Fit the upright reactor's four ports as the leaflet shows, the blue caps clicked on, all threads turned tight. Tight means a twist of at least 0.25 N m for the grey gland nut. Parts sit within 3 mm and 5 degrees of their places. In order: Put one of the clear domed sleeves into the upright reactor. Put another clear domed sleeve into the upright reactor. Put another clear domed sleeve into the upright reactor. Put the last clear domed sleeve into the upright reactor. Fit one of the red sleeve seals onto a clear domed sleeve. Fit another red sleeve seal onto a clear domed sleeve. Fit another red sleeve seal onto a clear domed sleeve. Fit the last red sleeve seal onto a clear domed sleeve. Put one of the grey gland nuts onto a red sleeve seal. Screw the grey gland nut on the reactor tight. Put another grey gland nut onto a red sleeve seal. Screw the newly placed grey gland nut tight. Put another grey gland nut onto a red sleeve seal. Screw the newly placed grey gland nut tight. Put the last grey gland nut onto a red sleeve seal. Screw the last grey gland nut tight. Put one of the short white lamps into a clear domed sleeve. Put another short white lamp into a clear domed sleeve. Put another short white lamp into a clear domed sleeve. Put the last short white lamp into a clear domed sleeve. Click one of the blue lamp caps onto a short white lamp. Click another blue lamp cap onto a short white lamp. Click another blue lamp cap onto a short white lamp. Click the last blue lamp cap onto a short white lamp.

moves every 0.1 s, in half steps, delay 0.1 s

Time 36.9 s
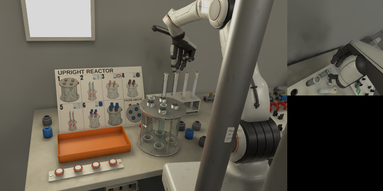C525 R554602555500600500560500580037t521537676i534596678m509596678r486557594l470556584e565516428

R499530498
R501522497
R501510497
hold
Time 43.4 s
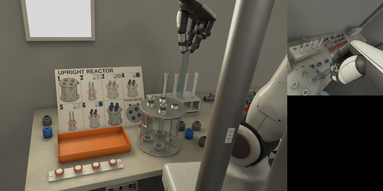C525 R546553468500600500570500572014t522548676i534583677m508583677r486561579l469559572e592503362

hold
hold
R502502499
R501502502
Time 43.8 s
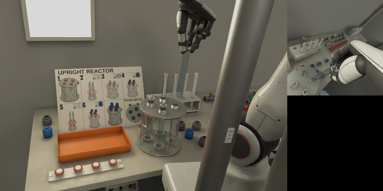C525 R547553468500600500570500572015t521547677i534583677m509583678r486561579l469559572e592503363

R501502502
hold
hold
R502498499
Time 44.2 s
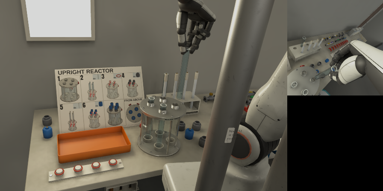C525 R546554469500600500570500572015t521547677i534583677m509583678r486561579l469559572e592503363

R497502499
R489516496
R485528496
R487534497
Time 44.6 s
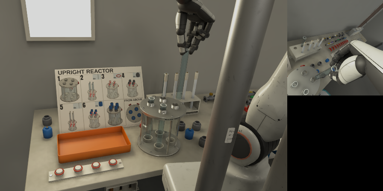C525 R545555468500600500570500572015t521547677i534583677m509583678r486561579l469559572e592503363

R494534496t501519494
R499532498501500502500
R502524499t501522492i498490496m499488494
R503510501t502525491i498489496m499487493
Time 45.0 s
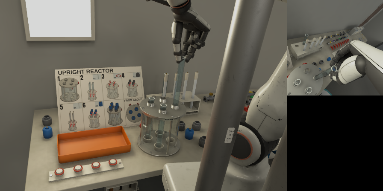C525 R543563468500600500570500572015t521547677i534583677m509583678r486561579l469559572e592503364

R502502499
Rt501521493i498490497m500488495
Rt501518494i498492497m500490495
R500506500
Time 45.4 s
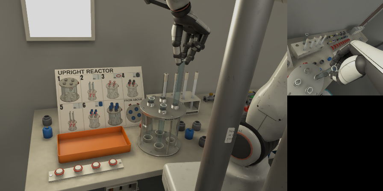C525 R543564468500600500570500572014t521548676i534583677m508583677r486561579l469559572e593503363

R501524502
R501542502
R502558499t501520493i498491497m500489495
R500568500t502523493i498489497m500488495
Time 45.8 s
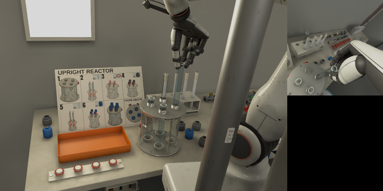C525 R543571468500600500570500572015t521547676i533583677m508583677r486561579l469559572e592503364

R501572502t502526491i498488496m499487494
R501574502t502527490m499486493
R502580499i498487495
R502580499
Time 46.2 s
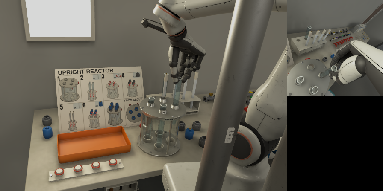C525 R543586468500600500570500572014t521548676i534583677m508583677r486561579l469559572e591502365

R502574499
R502560499
R502542499
R502530499
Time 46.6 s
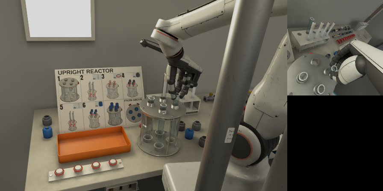C525 R543602468500600500570500572014t521548676i534583677m509583677r486561579l469559572e588501369

R500526500
R501520497
R501510497t502524492i497489496m500487494
Rt502526491i497488496m499486494
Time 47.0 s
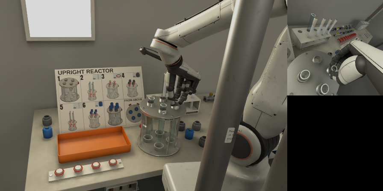C525 R543608469500600500570500572014t521548676i534583677m508583677r486561579l469559572e586501371

hold
Ri497487495
Rt501516495i498492497m500491496
R502502499498498501500t500503499i500499499m501498499
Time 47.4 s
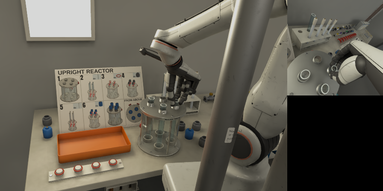C525 R543608469500600500570500572014t521548676i533583677m508583677r486561579l469559572e586501371

Rt500499500i500501500m501501500
R499502498500496500500t500499500i500501500m500502500
Rt500498500i500502500m500502500
Rt500498500i500502500m500503501
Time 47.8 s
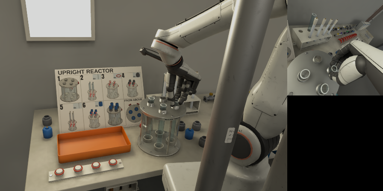C525 R543609468500600500568500573017t521546676i534585678m508584676r486561579l469559572e586501371

Rt500495500i500505500m500506501r500498503l501498503
Ri500506500m501508502r500499505l500498505
Ri500504500m501509502r500496507l501496506
R503500501m501508503r500498508l501498507
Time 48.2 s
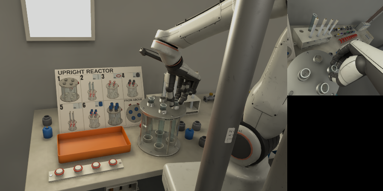C525 R543609468500600500568500573027t521541676i534591678m509588676r486559583l469557576e586501371

R504494503t500496501i500504501m501512503r500500506l501500505
R503476505m500509502r500500506l500501504
R501460520t500497500i500503500m500501499r500500503l500500503
R500458545m499497499r500500502
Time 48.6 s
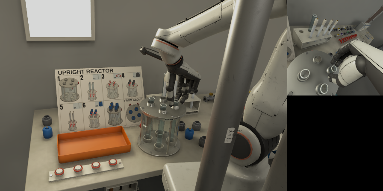C525 R543607469500600500568500573038t521538677i534595678m510599679r486558591l469556582e587501370

R499466570r500500501l501500502
R499476588500502500500m500498500
R499482597
R500484598
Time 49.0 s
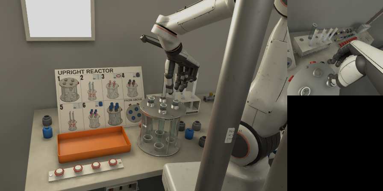C525 R543599485500600499569501573037t521537676i534596678m509596678r486557593l470556585e578500380

R500484598
R500484598
R498484599
R499484597
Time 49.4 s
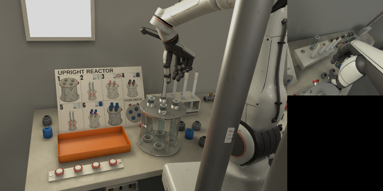C525 R542595507500600498569501573037t521537676i534596678m509596678r486557593l470556585e570502396

R499484597504502500500
R499484597
R499484597
R499486597
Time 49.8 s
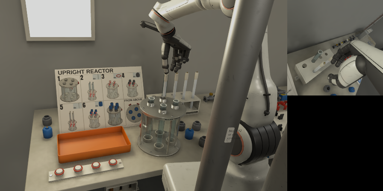C525 R541592527500600499569501572037t521537676i534596678m509596678r486557593l470556585e565506408

R498494590
R500514576
R500530554503502501500
R500536527
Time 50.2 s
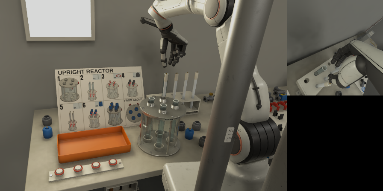C525 R541592546500600499569501572037t521537676i534596678m509596678r486557593l470556585e560514424

R500532509
R500516500
R501502497
hold
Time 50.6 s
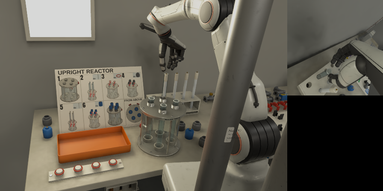C525 R541599550500600499570501572037t521537676i534596678m509596678r486557593l470556585e559517428

hold
hold
hold
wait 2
R501510497
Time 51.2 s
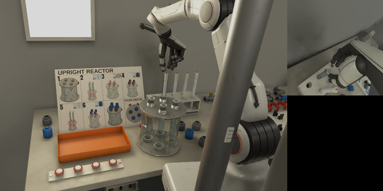C525 R541599550500600500570500572037t521537676i534596678m509596678r486557593l470556585e559517428

R500522496
R500532496
R501532497
R501528497
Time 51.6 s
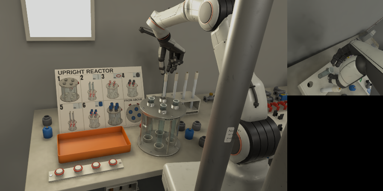C525 R540605550500600500570500572037t521537676i534596678m509596678r486557593l470556585e559518429

R501522497
R502510499
hold
hold
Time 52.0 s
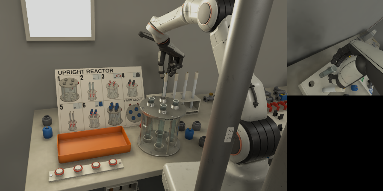C525 R540609550500600500570500572037t521537676i534596678m509596678r486557593l470556585e558518430

R503498496t500504500i500496500m500495500
hold
Rt500504500i500495500m500495500
Rt500503500i500495500m500495500
Rt500503500i500495500m500495500
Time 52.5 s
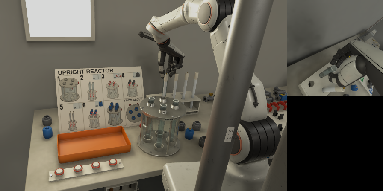C525 R540609550500600500570500572029t521541676i534592678m509591678r486557593l470556585e558518430

Rt500503500i500495500m500495500
Rt500504500i500495500m500495500
Rt500504500i500495500m500495500
Rt500499500i500495500m500494500
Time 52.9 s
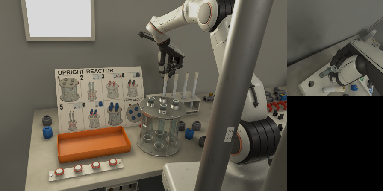C525 R540609550500600500570500572019t521545676i534586678m509585678r486557593l470556585e558518430

Rt500506498i499498499m500497498l500500499
Rt502518495i498494497m499494496r500500497l500500497
Rt503528491i498491496m499491495r500500496l501500496
Rt502525492i498489496m499490495r500500496l501501496
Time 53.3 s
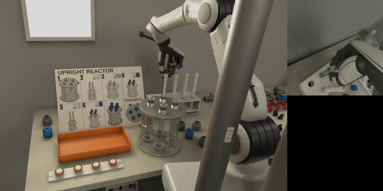C525 R540609550500600500570500572016t522545676i534583678m509582678r486557593l470556584e558518430

Rt502524492i498487496m499488495r500500496l501501496
Rt502524492r500500496l501501497
Ri497486496r500501496l500501497
Rt502525491i497486495m500489495r499501496l500501497
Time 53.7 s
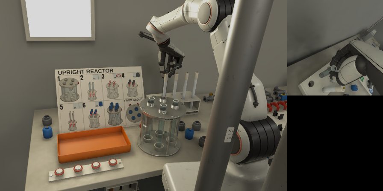C525 R540609550500600500570500572013t521548676i534584678m508581677r486557587l470557578e558518430

R502496499500492500500t503526491i497485495r499501496l500501497
R502494499500478500500r499501496l500501497
R501486497500466500500t503527490i497485494l500501497
R503478496501458502500r500502498
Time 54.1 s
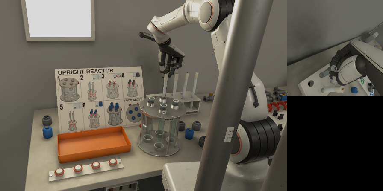C525 R540608550500600499561500579013t521548676i534583678m508581677r486558582l469559574e561516427

R504458498501464502500
R504434498501480502500r500502499
R501428497501488502500
R501442497500484500500
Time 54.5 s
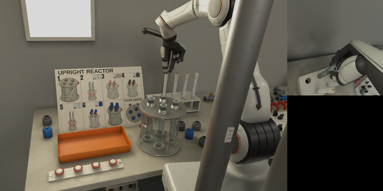C525 R540600550500600500544500590013t521548676i535584678m508581677r486560580l469559573e564512422

R502460499500470500500
R502472499500454500500
R504474498501452502500
R504462500501460502500
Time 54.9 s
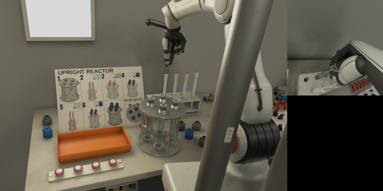C525 R540591550501600499517501599013t522548676i535584678m508581677r486560580l469559573e568509418

R504440498501474502500
R502426499
R501408497
R501396497
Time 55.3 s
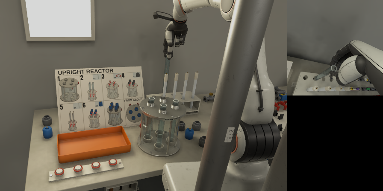C525 R540577550500600500501500600013t521548676i535584678m508581677r486560580l469559573e570508416

R501390497501502502500
R503392496500504500500
R502396486
R498402470498504501500
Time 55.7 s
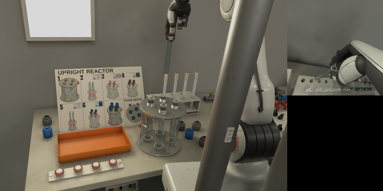C525 R541554549500600500503500600013t521548676i535584678m508581677r486560580l469559573e569509417

R495418445498506501500
R493448419t502526491i496484494
R491480402500504500500
R492506394500504500500
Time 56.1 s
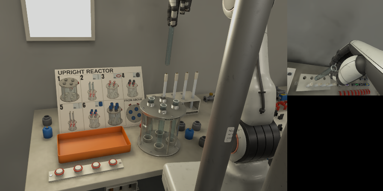C525 R539539536499600500506500600013t521548676i534584678m508581677r486560580l469559573e571504404

R493522396
R491530397497502499500
R490532395497504499500
R490532395
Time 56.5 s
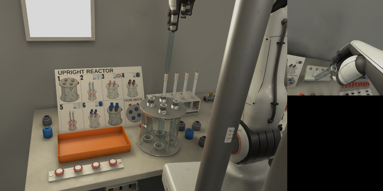C525 R537543516499600501508499600013t521548676i534584678m508581677r486560580l469559573e576500387

R492530399497502499500
R491530402
R493526414496502500500
R496520437
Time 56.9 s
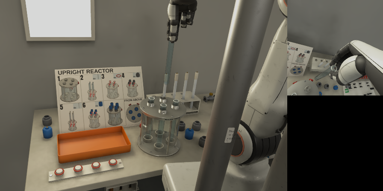C525 R535551491500600502511498599013t521548676i534584678m508581677r486560580l469559573e586502365

R497514463
R499506485497500499500
hold
hold
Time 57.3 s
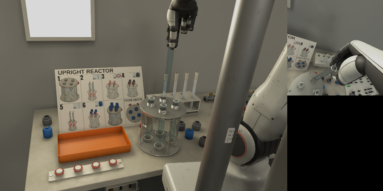C525 R534553484500600501511499599013t521548676i534584678m508581677r486560580l469559573e589503362

hold
hold
R496512496
R490526494
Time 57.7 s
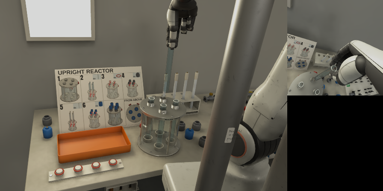C525 R534553484500600500511500599013t521548676i534584678m508581677r486560580l469559573e588502363

R490534494
R496536496
R501532497
R502526499
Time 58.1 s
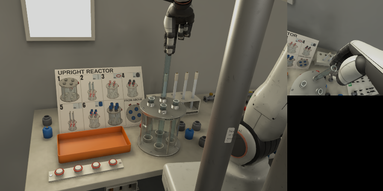C525 R532562483500600500511500599013t521548676i534584678m508581677r486560580l469559573e589503362

R502514499
hold
Ri496483493
hold
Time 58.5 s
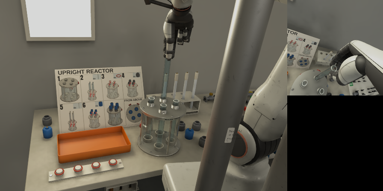C525 R532564483500600500511500599013t521548676i534584678m508581677r486560580l469559573e589503362

R502502499
R502518499
R502538499
R501556497
